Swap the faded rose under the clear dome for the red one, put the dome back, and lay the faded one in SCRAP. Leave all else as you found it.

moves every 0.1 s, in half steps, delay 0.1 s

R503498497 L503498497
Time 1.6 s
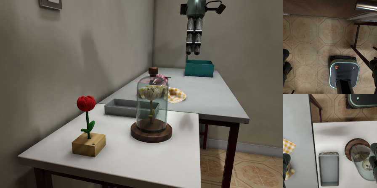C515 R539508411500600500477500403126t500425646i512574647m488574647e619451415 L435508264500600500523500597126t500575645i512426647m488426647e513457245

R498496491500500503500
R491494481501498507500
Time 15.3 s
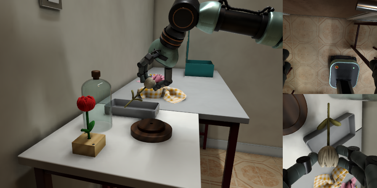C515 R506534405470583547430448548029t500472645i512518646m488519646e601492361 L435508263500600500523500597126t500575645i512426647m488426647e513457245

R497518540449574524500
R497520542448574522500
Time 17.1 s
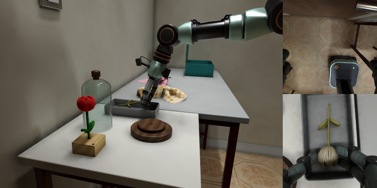C515 R503555423469595509526500596028t500473645i512517646m488519646e592482385 L435508264500600500523500597126t500575645i512426647m488426647e513458245

R502510496
hold
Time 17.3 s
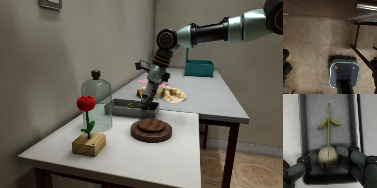C515 R503558423469595509526500597028t500473645i512517646m488519646e591482384 L435508264500600500523500597126t500575645i512426647m488426647e513458245

R502498499
hold
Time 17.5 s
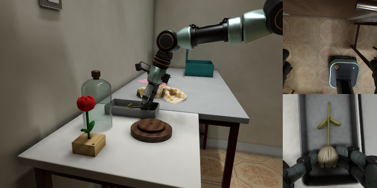C515 R503558423468595509526500597028t500473645i512517646m488519646e591482383 L435508264500600500523500597126t500575645i512426647m488426647e513458245

Rm500496499
Rt500501500i500499500m500499500
Rt500499500i500501500m500501500
Rt500498500i500502500m500502500
Rt500496500i500504500m500503500
Rt500495500i500505500m500504500
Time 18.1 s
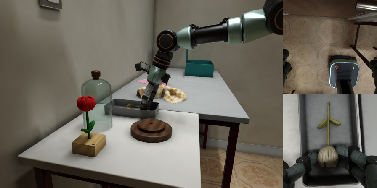C515 R503558423468595509526500596030t500472645i512518646m488520647e591482383 L435508264500600500523500597126t500575645i512426647m488426647e513458245

Rt500495500i500510500m500508500
Rt500499500i500509500
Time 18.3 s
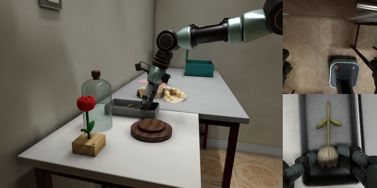C515 R503558423468595509526500596035t500469645i512520646m488522647e591482383 L435508264500600500523500597126t500575645i512426647m488426647e513458245

Rt500502500
Rm500503500
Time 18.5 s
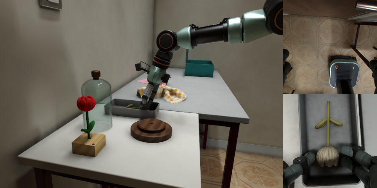C515 R503558423468595509526500596043t500467645i512526646m488527647e591482383 L435508264500600500523500597126t500575645i512426647m488426647e513458245

R502494499
R502484499
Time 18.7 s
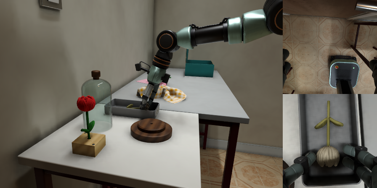C515 R503558423468595509526500596043t500469645i512529646m488529647e591482383 L435508264500600500523500597126t500575645i512426647m488426647e513458245

R502468499
R502444499502492499500
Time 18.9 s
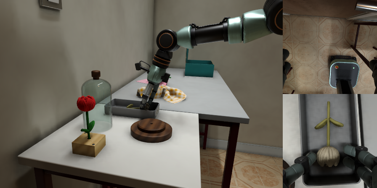C515 R503557423468594509526500596043t500469645i512529646m488529647e591482384 L435508264500600500523500597126t500575645i512426647m488426647e513458245

R502420496504482499500
R498414491511456498500
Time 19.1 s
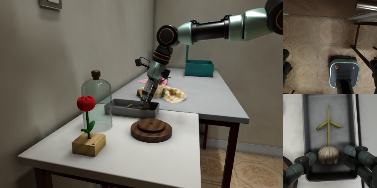C515 R503552423469595508525499597043t500469645i512529646m488530647e593482385 L435508264500600500523500597126t500575645i512426647m488426647e513458245

R495420486519430497500
R493428483523418496500
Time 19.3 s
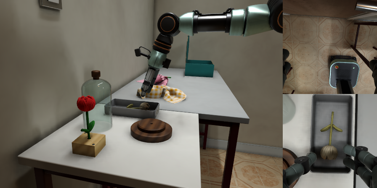C515 R503543422468594508511496599043t500469645i512529646m488530647e595481388 L435508264500600500523500597126t500575645i512426647m488426647e513458245

R493434483524414497500
R489442475523412496500
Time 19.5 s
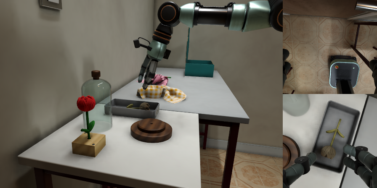C515 R502536420468594506482488598043t500469645i512529646m488530647e596479390 L435508264500600500523500597126t500575645i512426647m488426647e513458245

R486446469523412496500
R480454459523414496500
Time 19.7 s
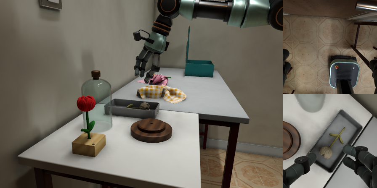C515 R501530418467594504452480586043t500469645i512529646m488530647e596478391 L435508264500600500523500597126t500575645i512426647m488426647e513458245

R476460449524412497500
R471472440524414497500
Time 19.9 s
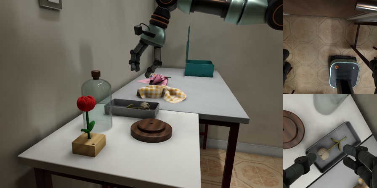C515 R499525414468595502428475565043t500469645i512529646m488530647e593479390 L435508264500600500523500597126t500575645i512426647m488426647e513458245

R469480434524414497500
R464486428523412496500
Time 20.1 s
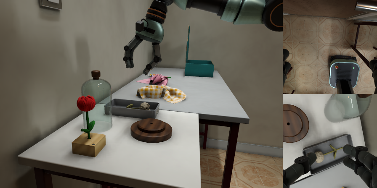C515 R496522409469595500412471538043t500469645i512529646m488530647e590480387 L435508264500600500523500597126t500575645i512426647m488426647e513458245

R464492425523414496500
R463498424524414497500
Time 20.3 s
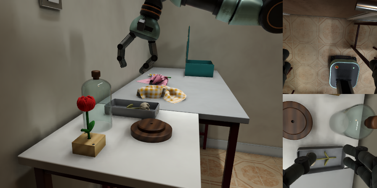C515 R492521401470595498405471506043t500469645i512529646m488530647e584482381 L435508264500600500523500597126t500575645i512426647m488426647e513458245

R463500424524414497500
R463500424526414496500
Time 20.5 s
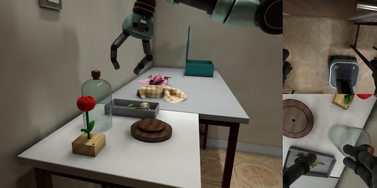C515 R487521393472596498407473474043t500469645i512529646m488530647e579483374 L435508264500600500523500597126t500575645i512426647m488426647e513458245

R463500421526412496500
R463500418524412497500
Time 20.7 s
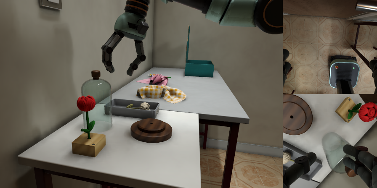C515 R483521386474597498419477445043t500469645i512529646m488530647e574484367 L435508264500600500523500597126t500575645i512426647m488426647e513458245

R461498419523414496500
R463500421523420496500
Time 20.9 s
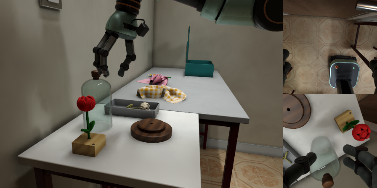C515 R479521377476597499441484421043t500469645i512529646m488530647e569483359 L435508263500600500523500597126t500575645i512426647m488426647e513458245

R464498425520428498500
R474500443516444500500
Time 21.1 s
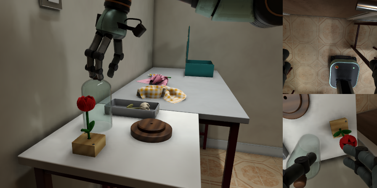C515 R475522369478598500466492406043t500469645i512529646m488530647e564481352 L435508263500600500523500597126t500575645i512426647m488426647e513458245

R483498462510464499500
R495498483504484499500
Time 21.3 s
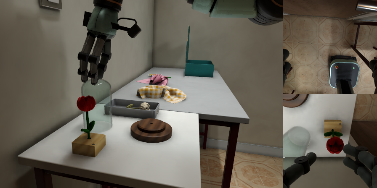C515 R471522363479598501487498401043t500469645i512529646m488530647e561480346 L435508263500600500523500597126t500575645i512426647m488426647e513458245

R500498494
hold
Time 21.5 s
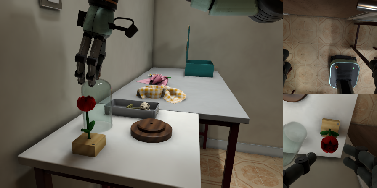C515 R470522360480598501494500400043t500469645i512529646m488530647e560479345 L435508263500600500523500597126t500575645i512426647m488426647e513458245

hold
hold
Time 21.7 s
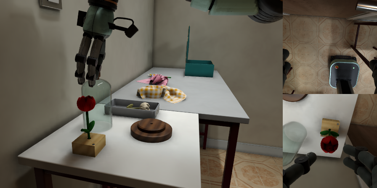C515 R470522361480598501494500400043t500469645i512529646m488530647e560479345 L435508263500600500523500597126t500575645i512426647m488426647e513458245

hold
R500506500t500495500i500506500m500505500
R498516501
